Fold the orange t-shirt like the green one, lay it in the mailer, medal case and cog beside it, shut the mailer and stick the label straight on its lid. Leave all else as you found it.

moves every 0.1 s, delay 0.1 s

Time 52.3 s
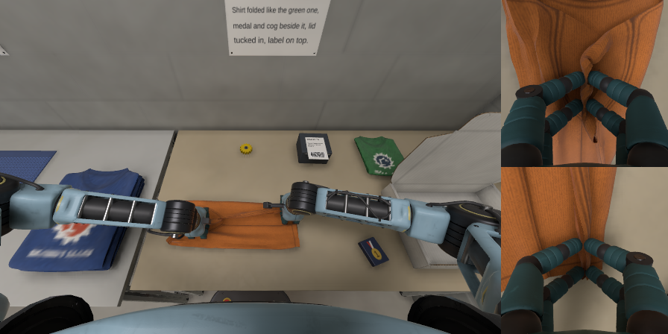C555 R532659316500597524501476597005t519488630i519509629m481510629r481490629e601586275 L460658304500597524500476597005t519513629i519491628m481490629r481510629e393568280 E500554

R500498493488500500500t500485502i500519502m500517502r500482502 L500499493488500500500t500515502i500481503m500481502r500518502
R500498494489500500500t500491501i500512501m500511501r500489501 L500499494489500500500t500509501i500488501m500489501r500511501
R500499495492500500500i500507500 L500499496492500500500t500505500
Rr500498500 Li500498500
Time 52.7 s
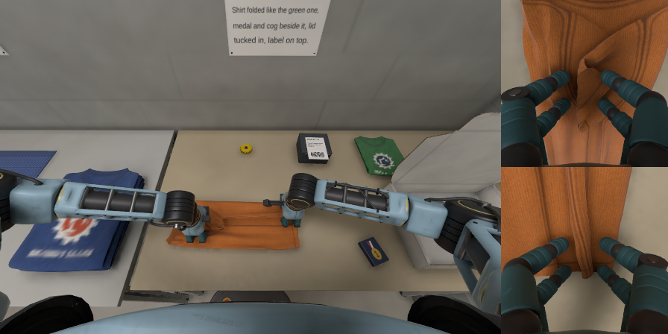C555 R532659314500599512500488599035t519474631i519526631m481525631r481474631e600586276 L460658302500599512500488599036t519526631i519474631m481474631r481525631e393567281 E500554

Rm500501500 L500499498
hold
hold
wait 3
R501491499499499500500 L501500499498500500500
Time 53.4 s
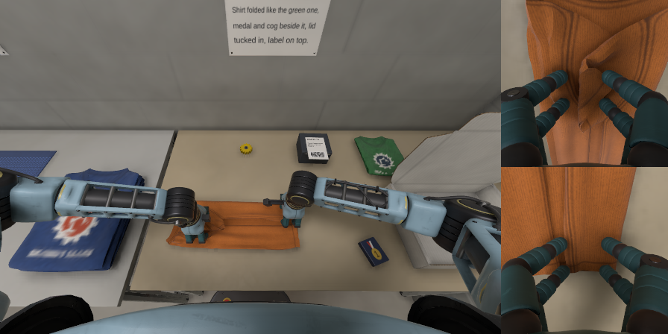C555 R532659314500599511501489599036t519474631i519526631m481526631r481474631e600586276 L460657302500599511500489599036t519526631i519474631m481474631r481526631e393567281 E500554

R502483498498499500500 L501500499496500500500
R503476498497498500500 L500500499493500500500
R504475498497498500500 L500500499491500500500
R505476498496496500500 L500500499488500500500e507496508
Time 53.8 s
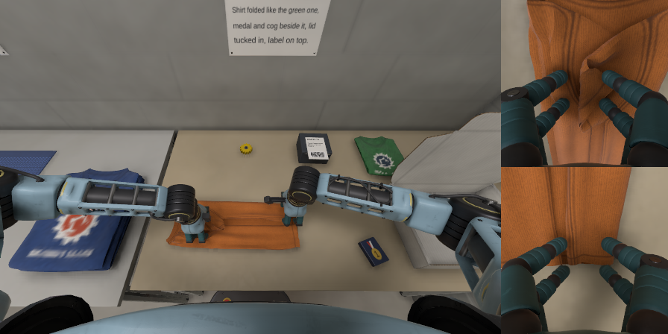C555 R533653313500600508499492600036t519474631i519526631m481526631r481474631e601584276 L460658302500600505500495600036t519526631i519474631m481474631r481526631e394567282 E500554

R506479498496495500500t500499500i500501500m500501500r500499500 L500500498486500500500
R508481498497492499500 L500500496484500500500
R510484497498489499500t500498500i500502500m500502500r500498500 L501500493484500500500
R513484497499486499500 L501499482488500500500
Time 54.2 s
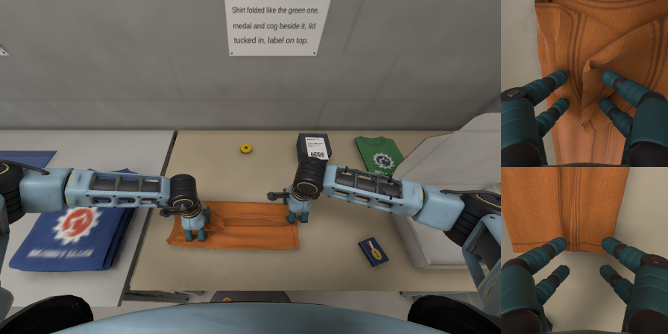C555 R535647313500600505492495600037t519473631i519527631m481527631r481473631e603581276 L459658301500599489500511599036t519526631i519474631m481474631r481526631e396566284 E500554

R517485497499484500500t500498500i500503500m500502500r500497500 L501499471
R521485496498483500500i500502500m500502500r500498500 L500496466498500500500
R524485495498481499500t500497500i500503500m500503500r500497500 L500494466501500500500
R528486495498480499500t500498500i500502500 L501491472502500499500
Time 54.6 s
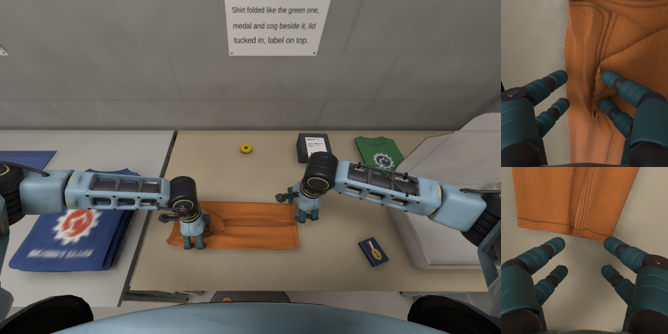C555 R541642312499600504474496597042t519471631i519529631m481529631r481471631e608577274 L460657292500599484500516599036t519526631i519474631m481474631r481526631e395567283 E500554

R530487495498478499500t500497500i500503500m500503500r500497500 L501489478503501499500i500499500
R533489496498477499500 L503486487503503500500
R534490496498476499500t500497500i500503500m500503500r500497500 L505484494503505500500t500501500
R534491496498475499500 L508482499504508500500
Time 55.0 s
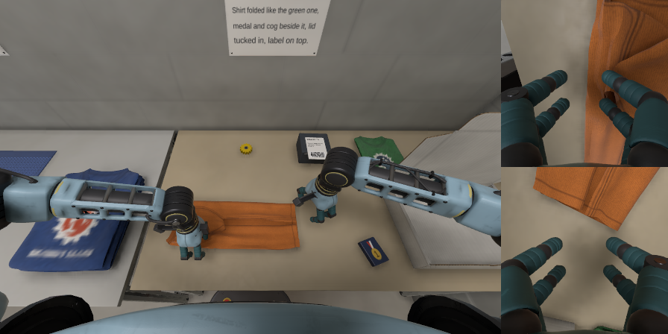C555 R551639311499600502452498588047t519468631i519532631m481532631r481468631e614571269 L460653287500599487503513599036t519526631i519474631m481474631r481526631e393566281 E500554

R533493496498475499500t500498500i500502500m500503500r500498500 L509481501504509499500m500499500r500501500e505491507
R531494496499475499500m500502500 L511479502504511499500
R529495497499475500500t500498500i500502500m500502500r500498500 L512479503505512499500t500501500i500499500m500498500
R528495497500475500500t500499500 L514478503505513499500r500501500
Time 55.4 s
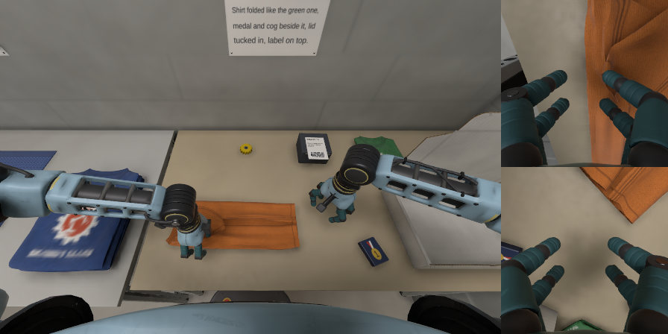C555 R560637310500600500430500572051t519466631i519533631m481534631r481467631e619566263 L463647288500600492513508599038t519527631i519473631m481473631r481527631e393563283 E500554

R527495497500475500500t500498500i500502500m500502500r500498500 L516479505506514499500i500498500r500501500
R525496497500475499500t500499500 L519482506506516499500i500499500
R524496498500476499500t500499500i500502500r500498500 L522486507506518499500t500501500i500499500m500499500r500501500
R523497498500477499500t500499500 L526490508504520499500r500501500
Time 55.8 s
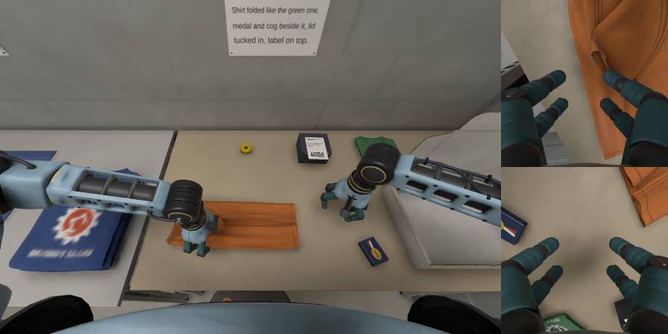C554 R568636309500600500414500551054t519465631i519535631m481535631r481465631e622563258 L469642290500600498529502596040t519528631i519472631m481472631r481527631e397561287 E500554

R521497498500479500500m500501500 L530492510502522499500i500499500
R519498498500480500500t500499500i500501500r500499500 L535494513501524500500r500501500
R518498498500482500500t500499500i500501500m500502500r500499500 L539495515501525500500m500499500r500501500
R516499498500483500500 L543495516501526500500
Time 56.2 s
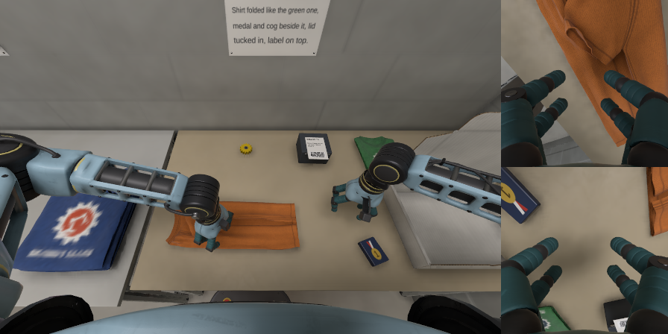C555 R575635309500600500405500531056t519464631i519536631m481536631r481464631e624560254 L479640294500600500551501586041t519528631i519472631m481472631r481528631e406561294 E500554

R515499498500484500500t500499500i500501500r500499500 L547495517501527499500t500501500i500499500r500501500e546497522
R513499499500486500500i500501500r500499500 L549496517500528499500
R511498499500487499500t500499500 L550497516500528499500i500499500m500499500r500501500
R510499499500488499500i500501500r500499500 L550497515500527499500
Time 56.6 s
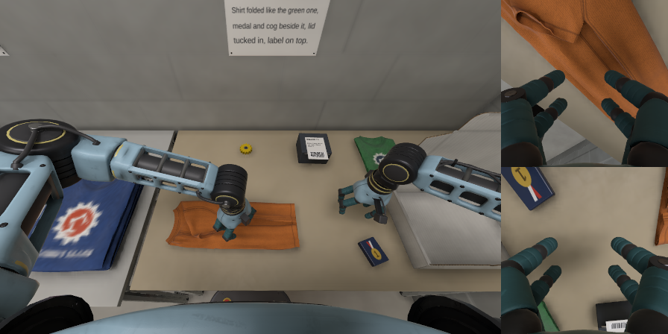C555 R579635309499600500401499515057t519463631i519537631m481537631r481463631e625558251 L493639299499600499574501567042t519529631i519471631m481471631r481529631e421560300 E500554

R509499499500489499500 L549498514501527499500
R508499498500490500500 L547499512501526498500
R507499498500491500500 L544501510501525498500
L541505508501523497500
